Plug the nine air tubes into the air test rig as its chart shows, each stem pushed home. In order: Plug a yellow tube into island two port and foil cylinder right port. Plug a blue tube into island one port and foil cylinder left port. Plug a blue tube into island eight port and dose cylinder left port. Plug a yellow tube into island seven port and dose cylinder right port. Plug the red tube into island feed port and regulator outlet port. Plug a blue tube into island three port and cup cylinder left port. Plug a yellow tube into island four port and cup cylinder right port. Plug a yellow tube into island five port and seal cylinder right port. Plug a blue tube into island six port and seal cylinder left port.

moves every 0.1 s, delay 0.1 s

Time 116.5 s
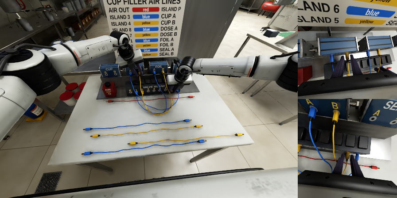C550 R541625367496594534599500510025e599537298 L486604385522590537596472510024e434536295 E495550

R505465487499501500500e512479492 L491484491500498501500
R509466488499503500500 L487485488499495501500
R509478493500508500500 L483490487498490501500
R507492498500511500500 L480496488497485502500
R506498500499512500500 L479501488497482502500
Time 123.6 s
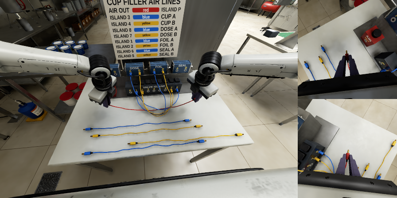C550 R567612339521595522548509413013e615530286 L445612329474595517533492594012e403519281 E495550

L499499500
hold
L500500500
hold
R498498500500499500500 L500499500500501500500
R489491498501495501500 L498491498501505500500
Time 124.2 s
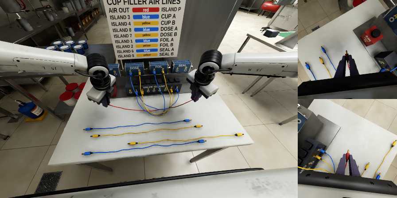C550 R566611339521595522549509413013e615530286 L444611329475595516534493594012e403518281 E495550

R479483496502490502500 L496482497502510499500
R471475494502486503500 L495476495502513498500
R465473493502484503500e495486502 L494473495502515498500
R459476494502483503500 L494477497502517498500
R453482495502483503500 L494484499502517498500
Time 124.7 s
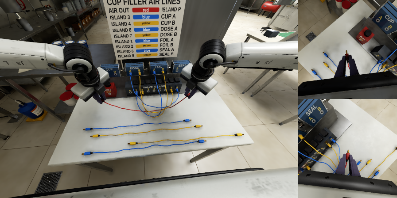C550 R549599336509595530570515430013e612524288 L442599327483595526557487581012e392514271 E495550

R450489497502484503500 L495492501502515498500
R448495499502486503500 L497497503502513498500
R447501501502487503500 L498500504502512498500
R447505502502488503500e467499518 L498502503502512499500
R447506501502489503500 L498504504502511499500
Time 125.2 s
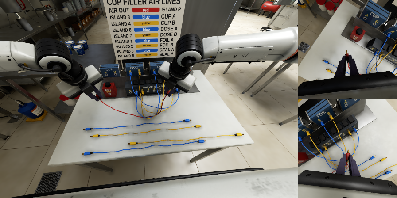C550 R520597335496594534585521452013e596523298 L440597328494594533576482563012e384516263 E495550

R448506501502489503500 L498506504501511498500
R448506502502488503500 L498507505501511498500e493505493
R447506502502488503500 L498508506502511499500
R448507502503488503500 L498508507502511499500
R449510504503488503500 L498510507502512498500
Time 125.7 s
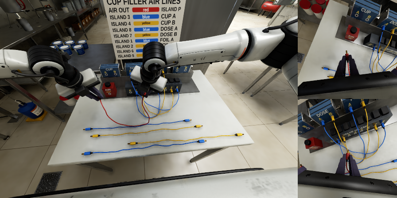C550 R491601336484592535592526473013e575526305 L439601331504593536587479545012e380520260 E495550

R455518510502486504500 L498517512502514498500
R462526517503484504500 L498525518503515498500
R476534524503484504500 L499532524503515498500
R488537527503486503500 L499537527502514498500
R495534526502488503500 L499534525502511498500
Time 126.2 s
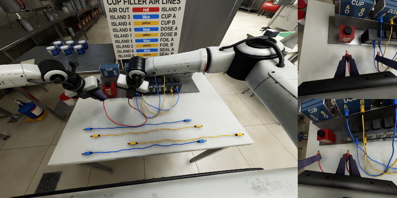C550 R473616345469590532595532500013e565538307 L438616342518591536595474518012e381529263 E495550

R498529522502491502500 L499527522502509499500e509514514
R500521518502495501500 L499519518502505499500e510509514
R500514514 L499513513e507507509
R501507508 L500507507
hold
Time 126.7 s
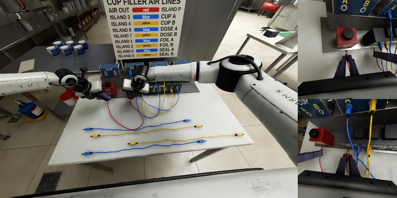C550 R472626354465588531594534509013e563546307 L437626350523590537595472510012e384534268 E495550

hold
R500500500
hold
hold
hold
R500500504 L499499504
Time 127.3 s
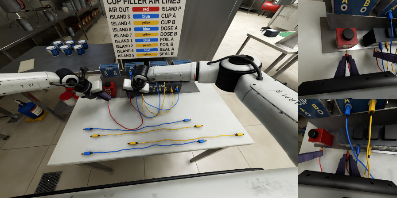C550 R472626354465588531594534509013e563546307 L437626351523590537595472510012e384534269 E495550

R499500508 L498499508499501501500
R499500510500500501500 L499500510
R499500510 L499500511500500500500
R499500511 L499500511
R499500513 L499500513
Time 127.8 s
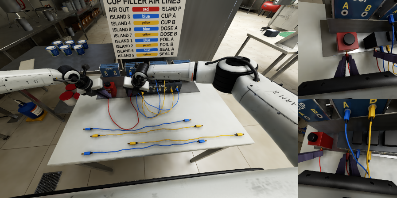C550 R471626359464588530593535509013e561547307 L437626356522591535596473509012e387535272 E495550

R499500514 L499500514
R499500514 L498500514
L499500512
L499500509
R500500503 L499500505
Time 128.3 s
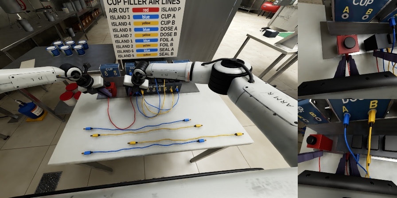C549 R471626362464589530593534509013e558548307 L436626358522591534596473510012e389536274 E495550

R501500499 L500500500
R501500498e502494501 L500500499
hold
L500499499
hold
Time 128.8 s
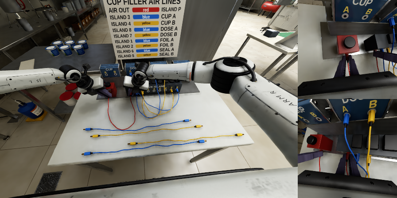C550 R471626361464588531593535510013e560547307 L437626357522591536596473509012e388536272 E495550

R501500498499500500515 L500499499500500500514
R501500498499500500511 L500499499500500500511
hold
R501500498500500499500
R501497499 L499498499
R505487496 L496488495
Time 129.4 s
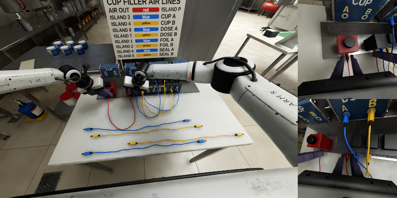C550 R471626360464588530593534510024e560547307 L436626357522591536596473509023e387536272 E495550

R511475492 L493474489
R517466487500501500500 L492465482500499500500
R522466483499503500500 L491466478499497500500
R525477484498508498500 L491477481498492501500
R527490486497514497500 L493490485498486502500e497485492
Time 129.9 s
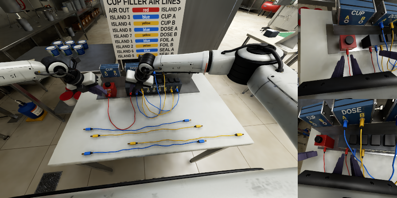C550 R480611354466588532594534506024e573536307 L432611349521591537595473513023e380528262 E495550

R529498487497517496500 L494498486497483503500e500488497
R531500487497517496500 L495499485497483502500e500493498
R531500486497517496500 L495500483497483502500e500493498
R532501486497517496500 L494501482497482503500
R532501486497517496500 L495501483497482503500
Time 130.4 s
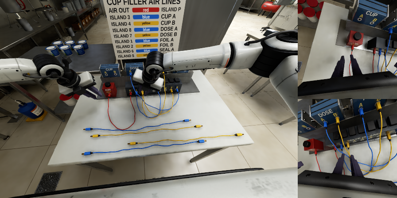C550 R497610346483592536593527474024e580531305 L429610340505593536587478544023e380523260 E495550

R531502485496517496500 L495503482497483502500
R531503485496517496500 L495503481497483502500
R531504485497517496500 L494504482497483502500
R532505485497517496500 L495505482497483502500
R531506485497517497500 L495505481497482503500
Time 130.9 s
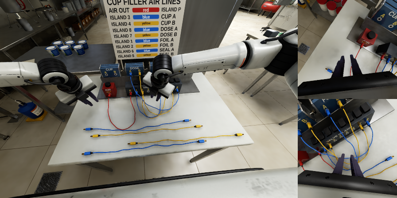C550 R514611338501594533580519444024e586529303 L426611330489595530568485572023e381522262 E495550

R531506485497517497500 L495506481497482503500e506497507
R531507484497517496500 L496507481497483502500e507496507
R530508484497517496500 L496508482497483502500
R530509484497517496500 L496509481497483502500
R531510484497518496500 L496510480497483502500
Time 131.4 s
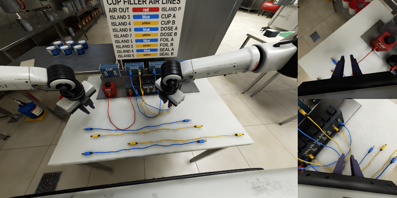C550 R532615330516595525558511419024e592530301 L423615319476595519540491591023e384521265 E495550

R531510484497518496500e510501496 L496510481497483502500
R531510484497517496500 L496511481497483503500
R530510484497516496500 L495511481497483503500
R527510485497515497500 L496509482497484502500
R524508487497514497500 L497508484498486501500
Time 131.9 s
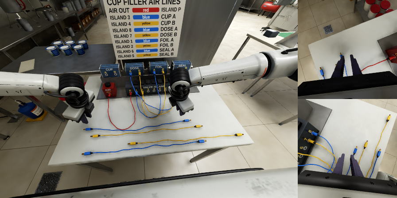C550 R549621321529595512529503404024e599532298 L421621308468595505509498600023e386524269 E495550

R518506489498511497500 L498506488498489501500
R512504493499507498500 L499504492498493501500
R506502497 L499502496499497501500
R502501499500501500500
R500500500
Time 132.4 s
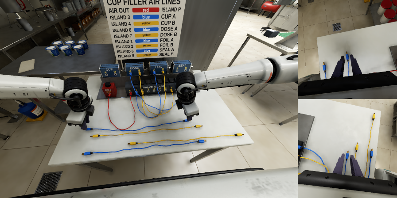C550 R556624317534594506515500401024e602534297 L420623303466594497494500600023e387525270 E495550

hold
hold
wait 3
R500509500500501500500 L500510500500499500500e500509502
R500518500500502500500 L501519499e498518502
R500520500499502500500 L500520499501499500500
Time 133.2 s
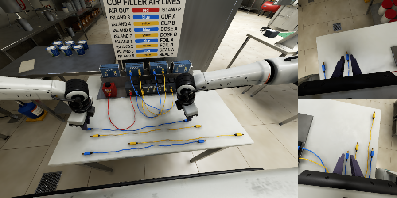C550 R556627317534594505513500401024e601536297 L421627303466594497493501600023e387529270 E495550

R500517500 L500517500501499500500
R500515499 L500515500
R500512500 L501512500
R500507500 L500507500
hold
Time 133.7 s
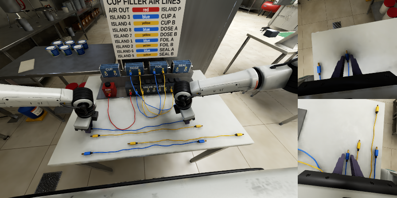C550 R556634317534594504512500401024e600540298 L421634303466594497492500600023e388533272 E495550

hold
R500500500500501500476 L500500500500500500476
hold
hold
hold
